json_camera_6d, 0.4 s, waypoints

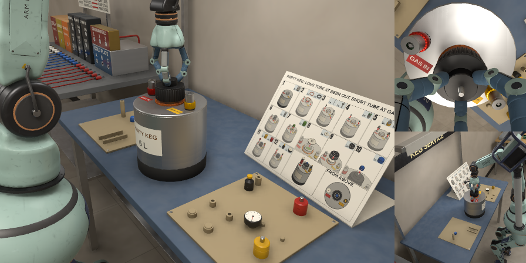R -80 -152 971, 1 90 44, 80 26 -55, 35, tips 0 -24 146, 23 13 146, -22 14 146. Base. Camera 556, 1 -90 -43
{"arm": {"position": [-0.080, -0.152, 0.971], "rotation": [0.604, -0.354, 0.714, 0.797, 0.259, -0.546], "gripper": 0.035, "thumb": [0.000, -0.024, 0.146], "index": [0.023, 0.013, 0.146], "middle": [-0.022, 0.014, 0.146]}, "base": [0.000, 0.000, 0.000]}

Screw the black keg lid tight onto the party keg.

{"arm": {"position": [-0.078, -0.151, 0.971], "rotation": [0.999, -0.024, 0.035, 0.042, 0.428, -0.903], "gripper": 0.021, "thumb": [0.000, 0.007, 0.128], "index": [-0.016, -0.010, 0.115], "middle": [0.016, -0.010, 0.115]}, "base": [0.000, 0.000, 0.000]}
